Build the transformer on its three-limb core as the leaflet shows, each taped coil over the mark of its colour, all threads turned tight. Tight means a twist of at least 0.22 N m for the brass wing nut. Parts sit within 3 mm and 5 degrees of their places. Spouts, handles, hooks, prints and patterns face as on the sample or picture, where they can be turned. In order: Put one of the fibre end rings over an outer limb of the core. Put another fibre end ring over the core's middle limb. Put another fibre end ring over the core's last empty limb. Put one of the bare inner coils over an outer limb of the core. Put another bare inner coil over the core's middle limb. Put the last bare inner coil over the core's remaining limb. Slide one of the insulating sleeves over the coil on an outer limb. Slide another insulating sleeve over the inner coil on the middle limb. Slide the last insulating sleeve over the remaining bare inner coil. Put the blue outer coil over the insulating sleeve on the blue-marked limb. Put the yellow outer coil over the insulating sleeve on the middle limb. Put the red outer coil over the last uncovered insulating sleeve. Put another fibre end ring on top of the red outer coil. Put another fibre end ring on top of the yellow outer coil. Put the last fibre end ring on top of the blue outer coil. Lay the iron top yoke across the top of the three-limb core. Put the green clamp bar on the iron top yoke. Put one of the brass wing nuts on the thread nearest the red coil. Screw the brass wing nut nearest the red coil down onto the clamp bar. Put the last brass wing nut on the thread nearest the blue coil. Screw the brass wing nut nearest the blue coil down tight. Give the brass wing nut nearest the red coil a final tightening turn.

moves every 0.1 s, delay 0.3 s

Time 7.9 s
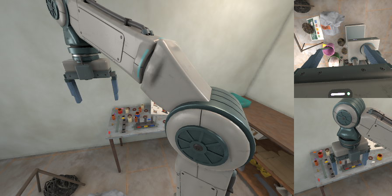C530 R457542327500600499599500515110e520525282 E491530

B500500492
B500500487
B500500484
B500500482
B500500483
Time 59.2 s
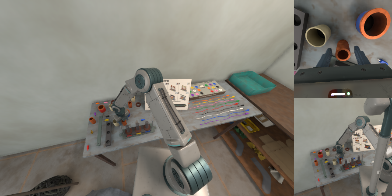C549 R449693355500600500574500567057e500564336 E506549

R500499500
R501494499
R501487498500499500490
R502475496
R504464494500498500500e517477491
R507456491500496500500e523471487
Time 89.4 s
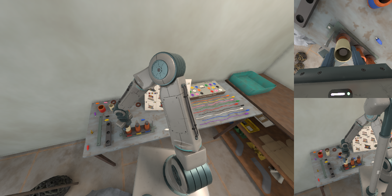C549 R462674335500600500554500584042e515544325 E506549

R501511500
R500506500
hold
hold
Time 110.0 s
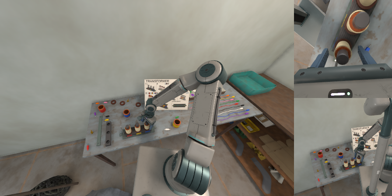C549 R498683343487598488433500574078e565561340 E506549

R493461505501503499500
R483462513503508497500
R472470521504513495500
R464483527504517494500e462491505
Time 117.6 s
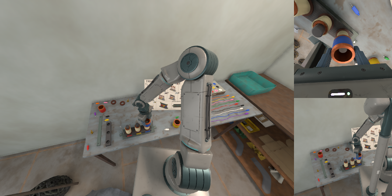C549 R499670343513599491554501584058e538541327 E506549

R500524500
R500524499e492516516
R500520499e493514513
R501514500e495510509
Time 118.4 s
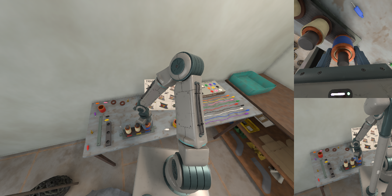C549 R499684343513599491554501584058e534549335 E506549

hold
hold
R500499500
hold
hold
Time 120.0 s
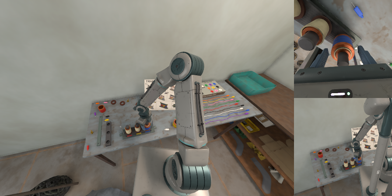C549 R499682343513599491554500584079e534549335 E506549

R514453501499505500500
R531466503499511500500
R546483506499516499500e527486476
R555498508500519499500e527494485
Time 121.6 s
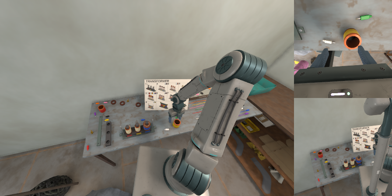C549 R556679351504599484596501529079e568543321 E506549

hold
R500500500500500500500
hold
hold
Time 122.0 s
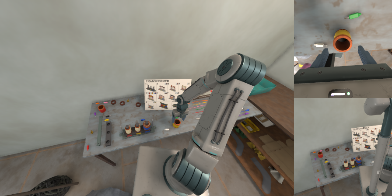C549 R563683352504599483598500522079e573546323 E506549

R500504500
R499510500e504507507
R499519500
R499525500
R499524500
R500518500
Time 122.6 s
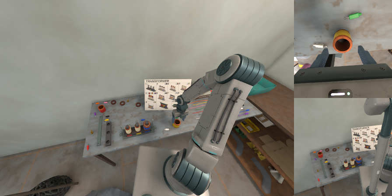C549 R562684352504599483598500522079e573548324 E506549

R500510500
hold
hold
hold
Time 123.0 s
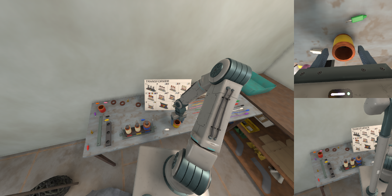C549 R562694351504598483598500522079e573554331 E506549

R500499500500500500471
hold
R500500500
hold
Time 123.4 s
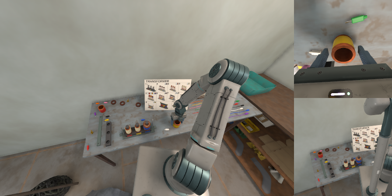C549 R562695351504599483598500522079e573555331 E506549

R500497500
R499491500
R495482499501498500490
R488470498501496500500
R479461496500492500500
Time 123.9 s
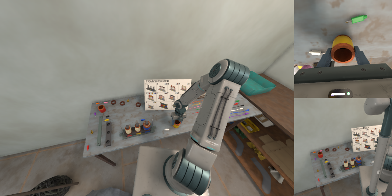C549 R562694351504599483598500522057e573554331 E506549

R469459495499488500500
R462460493499486500500
R458461493500485500500
R458461492500485500500
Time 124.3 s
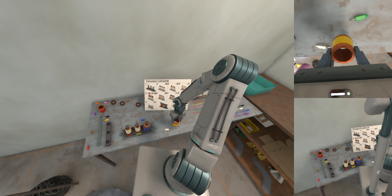C549 R558684351505599484596500527057e570547325 E506549

R458462493500485500500e481480477
R458463493500485500500
R458463493500484500500
R456467492500484500500
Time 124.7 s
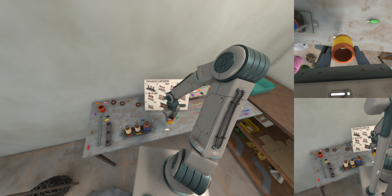C549 R542668348508599485589500546057e561536315 E506549

R453475492500483500500
R450486492499481500500
R448495492499480500500
R446502493500481500500
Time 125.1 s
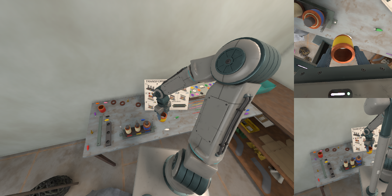C549 R525654345511599488577499564057e553529307 E506549

R447508492500481501500e480514527
R448513492500481501500e478518530
R453516493500483501500
R460514494500485500500
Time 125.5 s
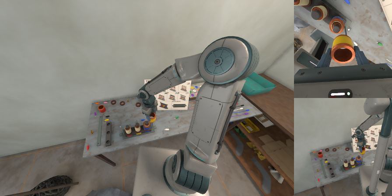C549 R504651342515598490557499582057e544530310 E506549

R471510495500490500500
R483506497500494500500
R493502499
R498500500
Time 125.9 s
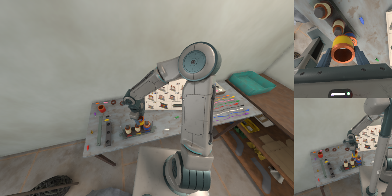C549 R485657339516599494536500593057e535537321 E506549

hold
hold
R500504500500499500500
R500509500
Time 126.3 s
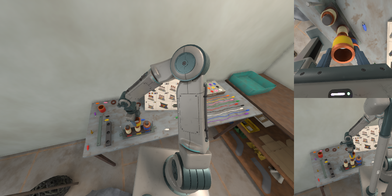C549 R481659339516598495531500595057e531539324 E506549

R499516500500500501500
R499519500
R499518500
R500514500
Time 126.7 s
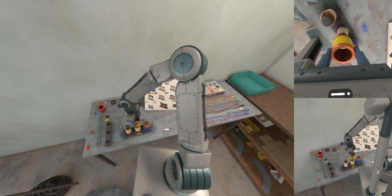C549 R481662339516599495530500595057e531540325 E506549

R500509500
R501506499
R501503500
hold
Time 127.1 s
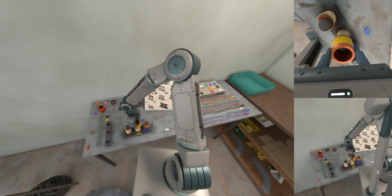C549 R480669339516599495530500595057e528544329 E506549

R500499500
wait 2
R500503500
R500509500
R501518500
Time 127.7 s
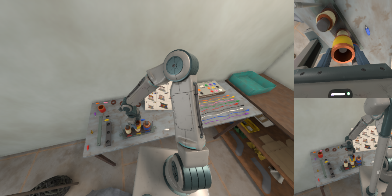C549 R480670339516599495530500595057e527545330 E506549

R501524500
R501524499e492517514
R500520499e493515512
R501515500e495511508
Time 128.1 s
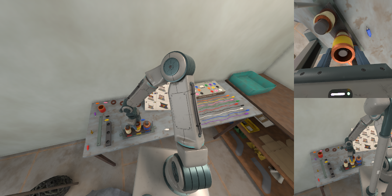C549 R481676339516599495530500595057e525547332 E506549

R501510500e495507504
R500504500e497503502
R500500500e499501501
hold
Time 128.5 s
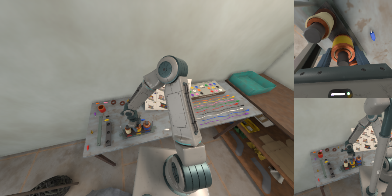C549 R481684339516599495530500595057e522553336 E506549

hold
R501500500500500500521
hold
hold
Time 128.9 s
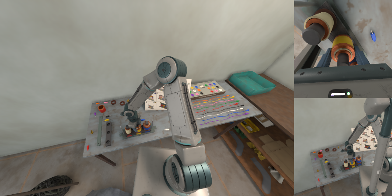C549 R481685339516599495530500595057e522554337 E506549

R500500500
R500499500
R500493500
R499485500
R497472502501500500500
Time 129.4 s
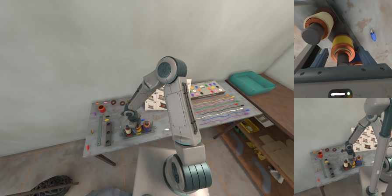C549 R481685339516599495530500595078e522554337 E506549

R492463504501500501500
R479462512501502503500
R466469519501503506500
R455482526502504507500
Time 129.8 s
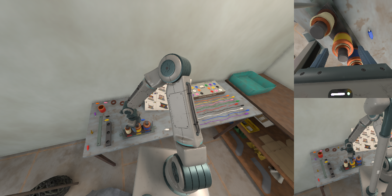C549 R480677339516599496530499595078e524551335 E506549

R451493528503504507500
R449502528503504508500
R449507529503504508500e480525516
R450510529503504508500
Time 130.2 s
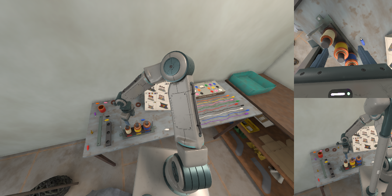C549 R466666347508600497534500594078e525547332 E506549

R449512529503504508500
R449512529504504508500
R450512529504504508500
R450512529504504508500
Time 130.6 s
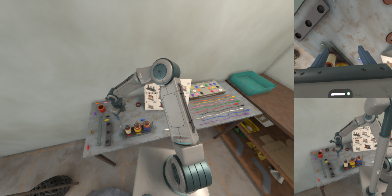C549 R446669359498600501540500592078e516556338 E506549

R450512529504504508500
R450512529505504508500e472535506
R450511529505504508500
R450511529504504508500
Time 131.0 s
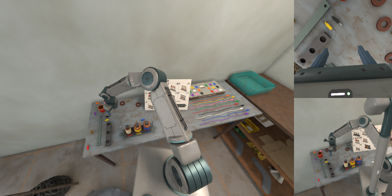C549 R426674371488599506545500589078e505568342 E506549

R450511529504504508500
R453511527505504507500
R459510524505504506500
R469507518503503505500
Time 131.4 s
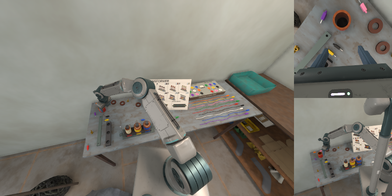C549 R406678382478597512550500587078e494583343 E506549

R480505512502502504500
R490502507
hold
hold
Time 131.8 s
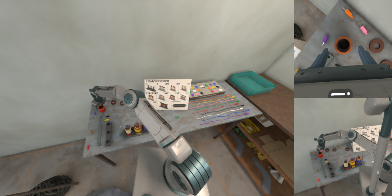C549 R391682391472594517554500584078e482598340 E506549

hold
R500500500
R500503500
R500509500
R500517500
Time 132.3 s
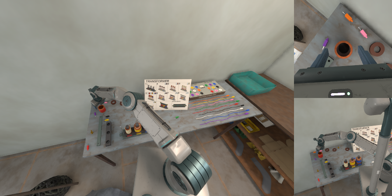C549 R390682392471594518554500584078e480602339 E506549

R500524500
R500525500
R500521500
R500513501
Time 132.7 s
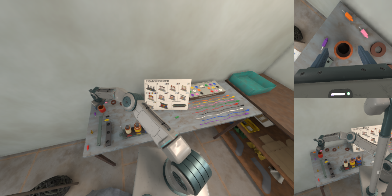C549 R390686392471594518554500584078e479604339 E506549

hold
hold
hold
hold
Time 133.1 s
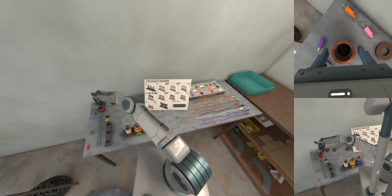C549 R389694392471594518554500584078e478610338 E506549

R501500500500500500471
hold
hold
hold
R500496499
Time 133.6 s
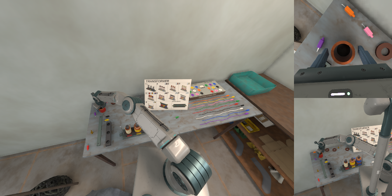C549 R390694392471594518554500584070e478610338 E506549

R501490499500499500500
R506479496501497500490
R514469490501494500500e522462513
R524465481500490500500e534449515
R533468473499487500500e541447515
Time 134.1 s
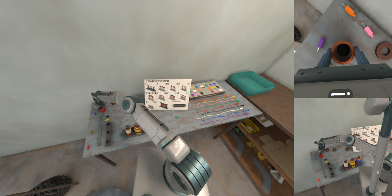C549 R390693392471594518554500584057e478609338 E506549

R539472468500484500500
R541475466500483500500
R541475466500482500500
R541475467499483500500
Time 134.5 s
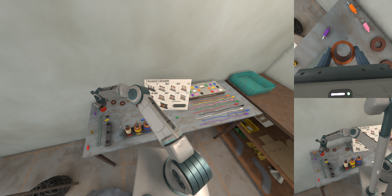C549 R398682386469594515543500590057e490591343 E506549

R540475466499483500500
R540475466500482500500
R541475466500482499500e545476498
R541475467500482500500e546479497
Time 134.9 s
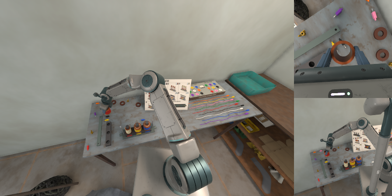C549 R414672372466594508521499598057e507573345 E506549

R541475467499483500500e545481495
R541475467499483500500
R541477466500482500500
R542480466500482500500
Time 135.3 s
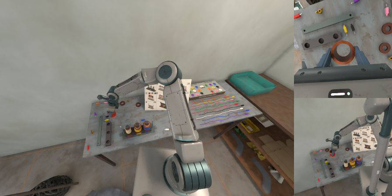C549 R430662359466594500497499600057e525562344 E506549

R542488466499482500500
R540497468499483500500
R532504474499486500500e529504499
R522506482500490500500
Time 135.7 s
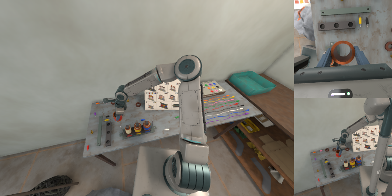C549 R446654346466594492473499596057e542555340 E506549

R512504490
R505502496500498500500
hold
hold
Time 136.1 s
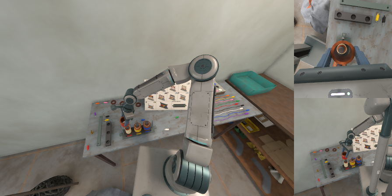C549 R459654335469594485455499590057e553555338 E506549

hold
R500505500
R500513500499500500500
R501522500
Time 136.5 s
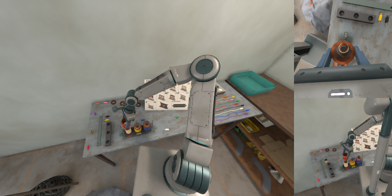C549 R461655334469594485454499589057e554555338 E506549

R501526501499500501500
R501523500
R500518500
R500511500
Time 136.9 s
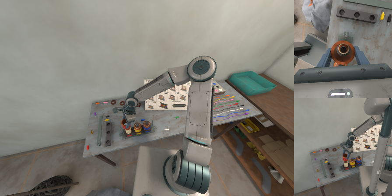C549 R461660334469594484454500589057e553557340 E506549

R500508500
R501504500
hold
hold
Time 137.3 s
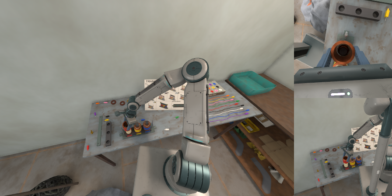C549 R461668334468593483454500589057e550560343 E506549

hold
hold
R500503500
R501509500
R501518500
